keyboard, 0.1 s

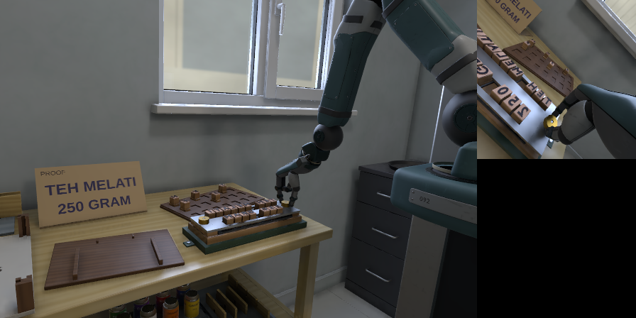R 157 298 884, 0 100 0, -60 1 80, 11, tips 11 29 124, 15 65 126, 7 44 70. Base. Camera 365, 1 20 98, 100 -5 0

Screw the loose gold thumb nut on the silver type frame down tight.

> z3 thumb 0 -3 0 index -1 2 0
